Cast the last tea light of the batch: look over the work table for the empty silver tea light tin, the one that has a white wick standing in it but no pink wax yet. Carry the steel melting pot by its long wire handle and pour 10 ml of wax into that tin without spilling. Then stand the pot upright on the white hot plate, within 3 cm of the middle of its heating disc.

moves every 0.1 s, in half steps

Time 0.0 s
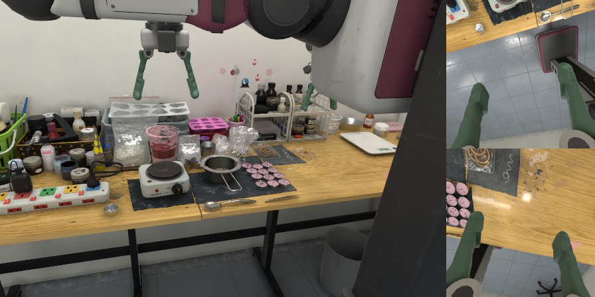C524 R590574503500600500597500523100e601533445 L473542403500600500597500523100e443494352

hold
R500494500 L500494500
R500482500e500482500 L500482500e500482500
R500466500e500464500 L500466500e500468500
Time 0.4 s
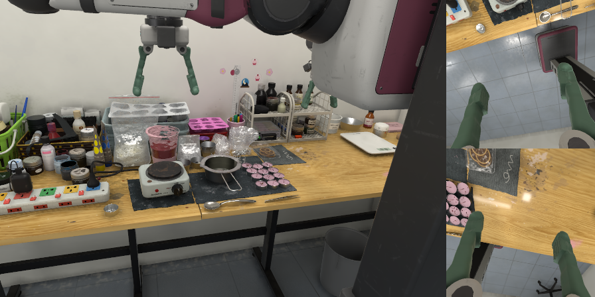C524 R590572503500600500597500523100e601532445 L472539403500600500597500523100e443492352

R502454500e500456500 L502454498e500454500
R502446498e500456502 L502446498e500444498
R500450500e500456502 L500450500e500448500
R500458500e500458500 L500458500e500458500
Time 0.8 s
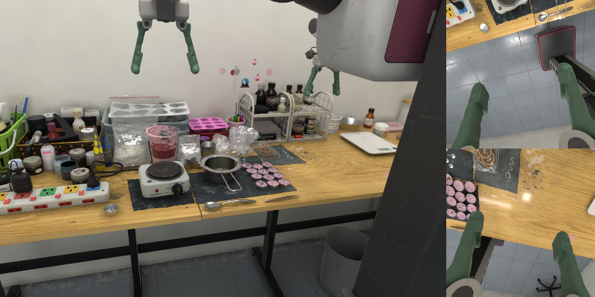C524 R590562503500600500597500523100e601522445 L473529403500600500597500523100e443481352

R500462500e500460500 L500462500e500462500
R500462500e500460500 L500462500e500462500
R500470500e500462498 L500470500e500472500
R500484500e500474498 L500484500e500486500
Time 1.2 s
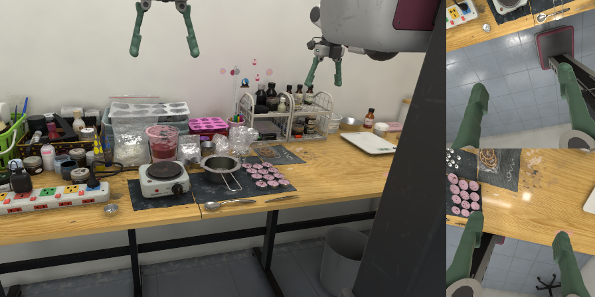C524 R590553503500600500597500523100e601513445 L473521403500600500597500523100e443473352

hold
R500500500
hold
hold
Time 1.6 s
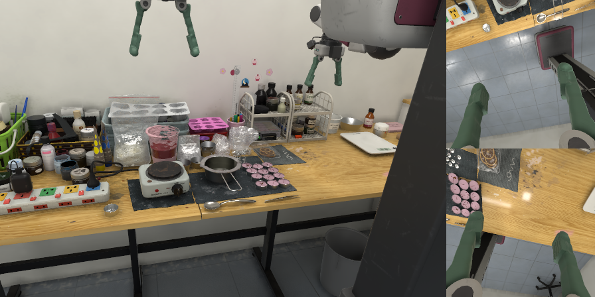C524 R590553503500600500597500523100e601512445 L472521403500600500597500523100e443473352

hold
hold
L502500502502496498500
L505502505501492496500
L508504509503486493500
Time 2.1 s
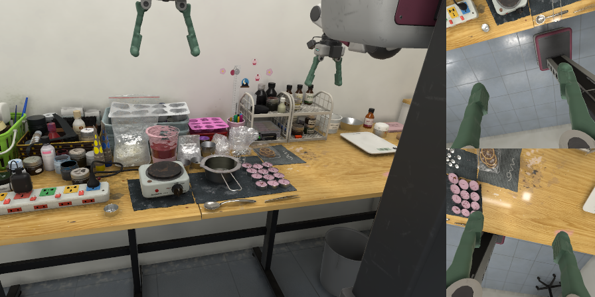C524 R590553503500600500597500523100e601512445 L473521404502600501596498526100e443473352

R500500500 L511506514504480489500
L515508517503476485500
L518510521505470483500
L519510525505464481500
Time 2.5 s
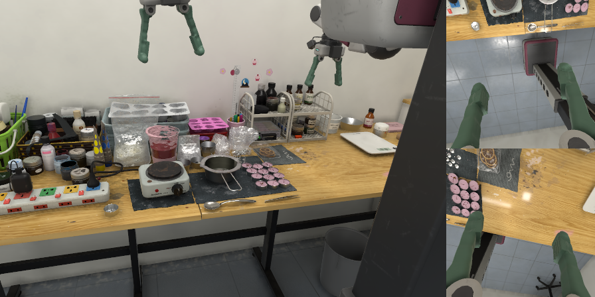C524 R590553503500600500597500523100e601512445 L476523408512599505589488543100e443478353

L522510528504460477500
L524510532503454473500
L525512534500450469500
L525512538498446466500
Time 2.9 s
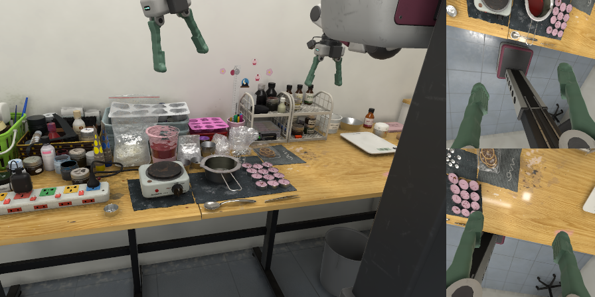C524 R590553503500600500597500523100e601512445 L481525414528595513565471570100e444486353

L526510542495440462500
L527510546492436459500
L527510548489434453500
L525510548485432450500
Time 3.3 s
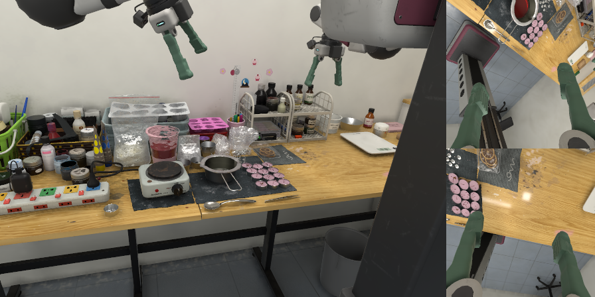C524 R590553503500600500597500523100e601512445 L487528424548584526515464592100e447498355

L522510551478428445500
L520510553474426440500
L516512554469426435500
L512514555465428431500
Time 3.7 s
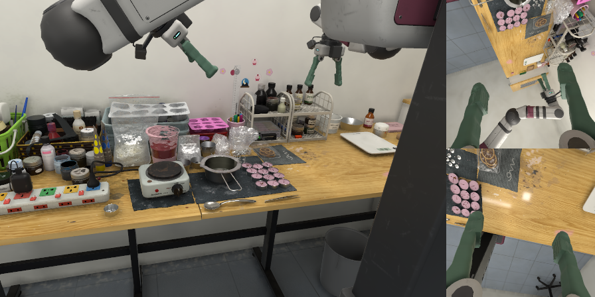C524 R590553503500600500597500523100e601512445 L491530434562568540458485590100e454511356

L510518555460428426500
L508522553457428421500
L506526552452430415500
L501534551448432410500
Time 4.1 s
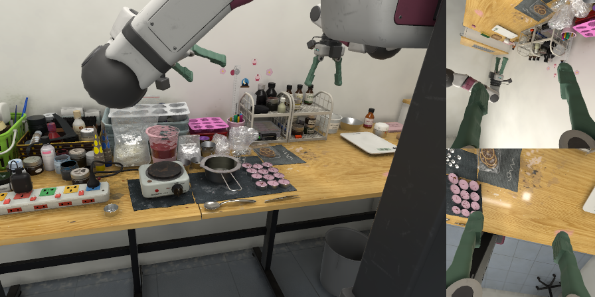C524 R590553503500600500597500523100e601512445 L492534447568544558427545551100e464524357

L501540549445436404500
L502548544443438401500
L503556540442440399500
L509564535442444395500
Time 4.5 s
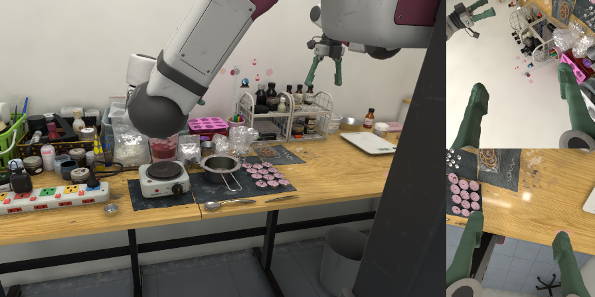C524 R590553503500600500597500523100e601512445 L493546458559522578483597485100e479535358

L514572530443448391500
L519580525442448389500
L522586522442448385500
L519592527447440378500
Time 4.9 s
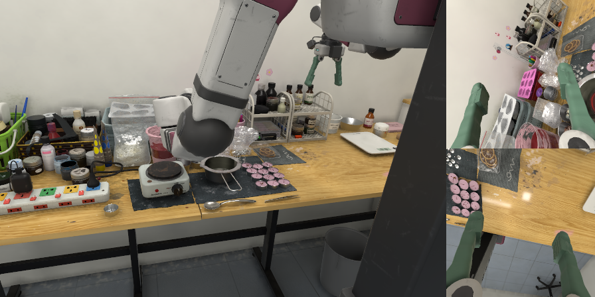C524 R590553503500600500597500523100e601512445 L496560464543515589560569459100e496543360

L493592536456426386500
L456586537466420419500
L435584524467426455500
L442594505461438475500
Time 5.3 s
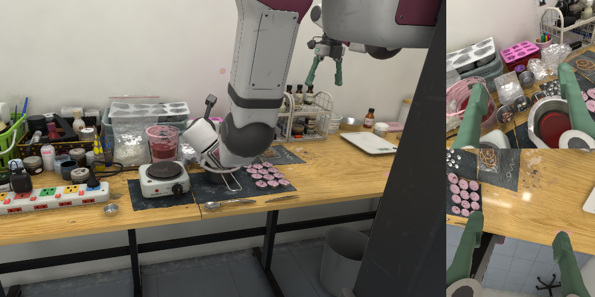C524 R590553503500600500597500523100e601512445 L490583471499526596600495502100e512545367

L467604488454452480500
L496606476447464479500
L517592472445476480500
L525570473448488481500
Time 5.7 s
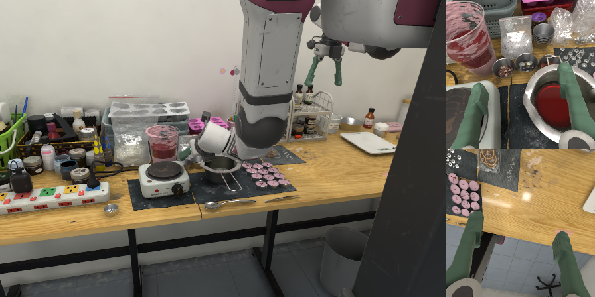C524 R590553503500600500597500523100e601512445 L487605467481561577593486534100e518543374

L528548474452496485500
L520530474455498488500
L516518475457500488500
L512504479463504489500
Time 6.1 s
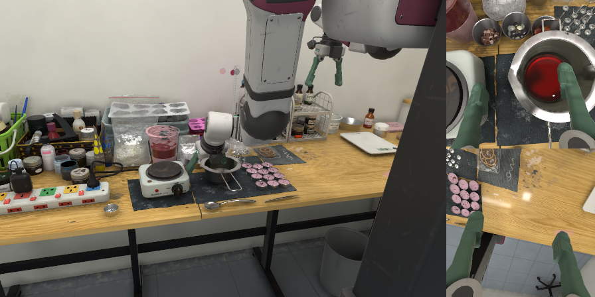C524 R590553503500600500597500523100e601512445 L493612461488584552591489540100e520542380

L516494479466506490500
L520490476468508490500
L522486478470510489500
L522486478471510489500
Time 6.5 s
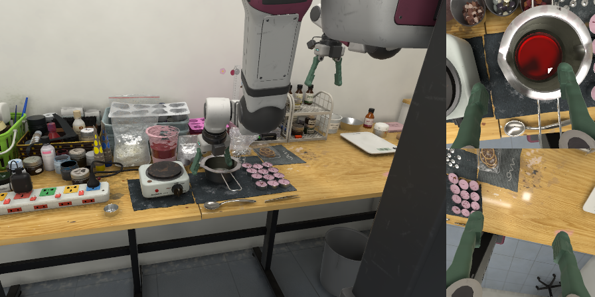C524 R590553503500600500597500523100e601512445 L497611457496594533592490537100e519541385

L523482479473510489500
L521482480475510488500
L521480480480512490500
L519480480482512491500
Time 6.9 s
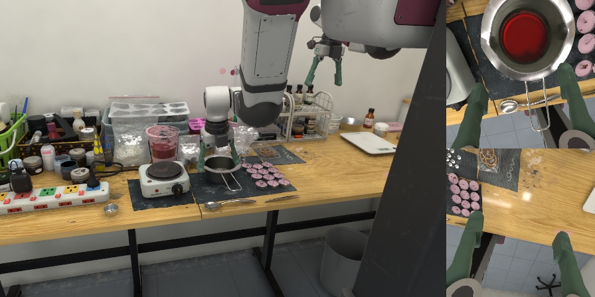C524 R590553503500600500597500523100e601512445 L502607452507599514594489532100e518539388

L517480483484510491500
L515482485486508492500
L512486488487508494500
L510488490489506494500
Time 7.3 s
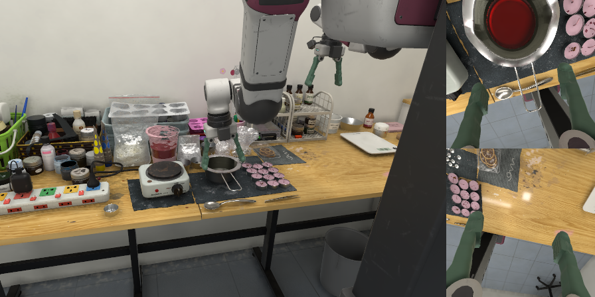C524 R590553503500600500597500523100e601512445 L506603448514599501596487526100e518538390

L507490493493504495500
L503492495495504497500
L501496496
hold
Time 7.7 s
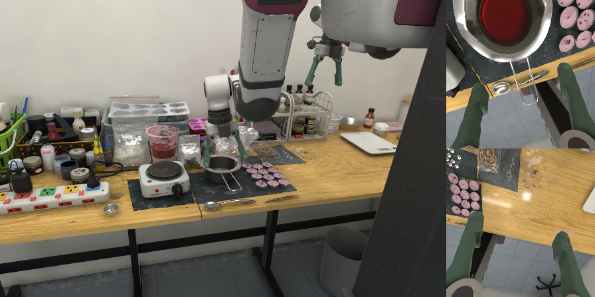C524 R590553503500600500597500523100e601512445 L507601447516599497596485523100e517538391

hold
L502502500500500500481
L504516499499500504500
L507530497498500509472
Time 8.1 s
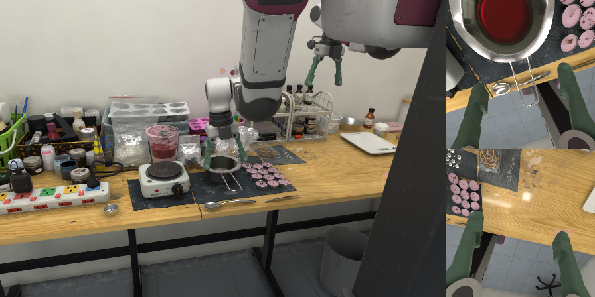C524 R590553503500600500597500523100e601512445 L508603447515599496596486523100e518538392

L509542496496500511500
L509548496496500513467
L507544497498500513500
L506538497498500511474
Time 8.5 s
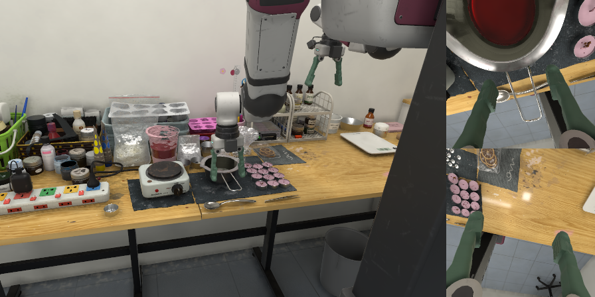C524 R590553503500600500597500523100e601512445 L510613446505600493597496524067e521536394

L502530500498500509500
L500520500
L500510500500500502500
hold
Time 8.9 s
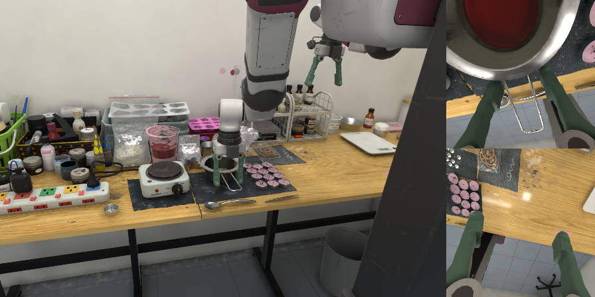C524 R590553503500600500597500523100e601512445 L510617446502600492597500524055e521534398

L500500500
L500500500500500500460
L500500500500500500460
L500498500500500500460
hold
L500500500500500500460
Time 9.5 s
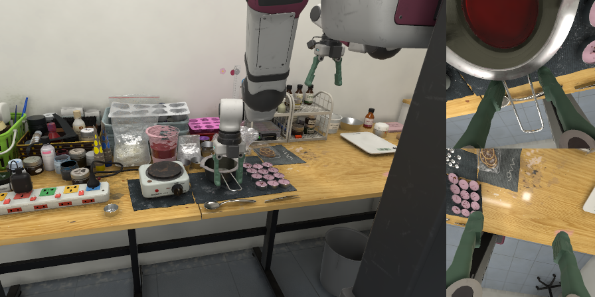C524 R590553503500600500597500523100e601512445 L510617446502600492597500524047e521534398

L500500500500500500460
L500500500500500500462
hold
hold
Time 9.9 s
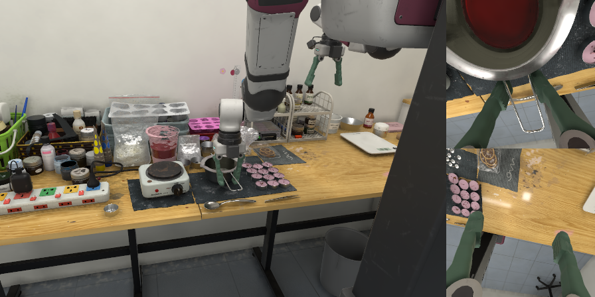C524 R590553503500600500597500523100e601512445 L510617446502600492597500524027e521534398

hold
hold
hold
L494484499
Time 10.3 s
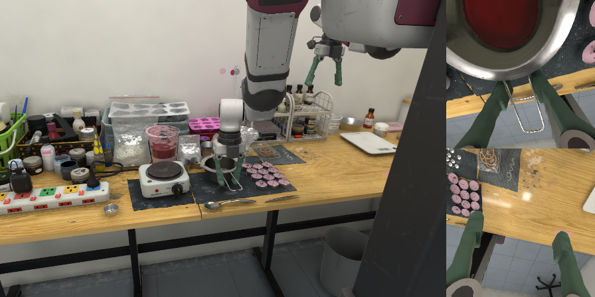C524 R590553503500600500597500523100e601512445 L510617446502600492597500524027e521534398

L486468501
L474454501
L465440498
L459430485500502500500
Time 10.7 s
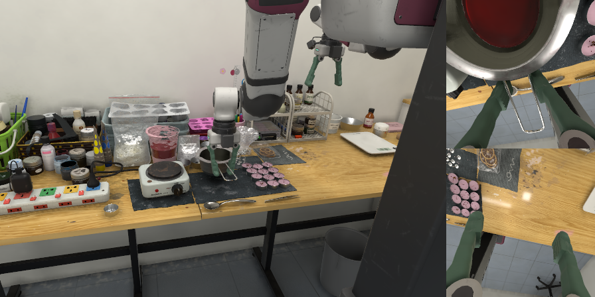C524 R590553503500600500597500523100e601512445 L505607446502600492597500524027e520537394

R498500498 L456426472
R484510491497502505500 L454434450500498502500
R468520482494504509500 L453446434498496502500
R456530474492506512500 L442464429498494502500
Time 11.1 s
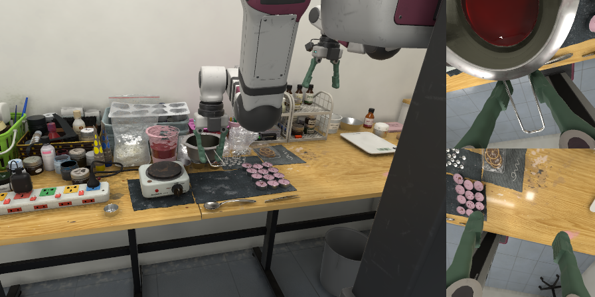C524 R586556502497600497598504522100e600512444 L495593436501600493597500524027e517541384

R447534469488506512500 L427478434498492502500
R443536466486506515500 L416490441499492504500
R441534466486508515500 L409496448497492505500
R442532464486508513500 L408498452497492507500
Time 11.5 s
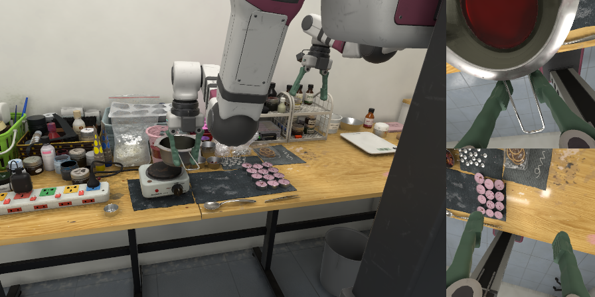C524 R576562495488599490598514517100e596514441 L480590424500600492596503529027e503543373

R444530462486508513500 L408498454499490506500
R445528457485508515500 L408500454500490508500
R445526457485510515500 L410502452498492511500
R445524457484510513500 L412502451498492511500
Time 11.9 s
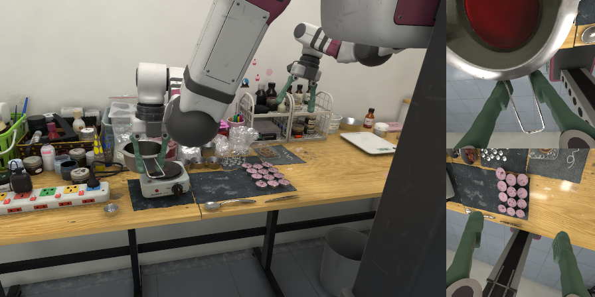C524 R563569487477595480596525508100e592516438 L459590414496599489593508536027e487539363

R445522455484510511500 L411504448496490513500
R444520453482510512500 L414508443493490518500
R446518453482510512500 L420510440492490522500
R446516451482510512500 L432518442489492527500
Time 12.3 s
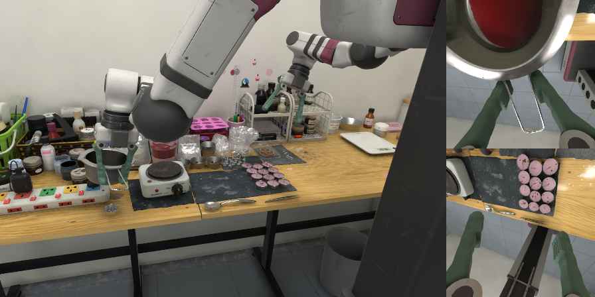C524 R549574475466589468594535495100e588517435 L438592400484597483588521542027e478535356

R448514451481510510500 L448526449487494531500
R450512452481510510500 L467532464486494533500
R455510456481508510500 L482536479484496532500
R465506466485506507500 L492536491485500529500
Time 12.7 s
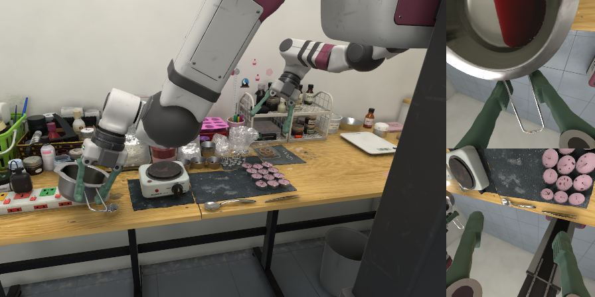C524 R538577465457581459590540483100e585518432 L429599391465589471578545543027e483538358

R477504476491506504500 L500534498487500527500
R489502486 L504530501490500522500
L507524503493502518500
R500498500 L507518503494502513500
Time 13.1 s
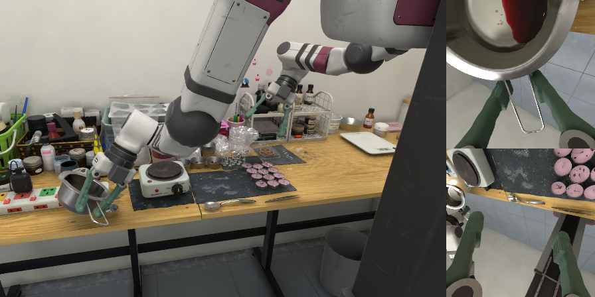C524 R535578461455578457589540479100e584519430 L428606391451579464570561538027e490540365

L505514503496500509500
hold
hold
hold
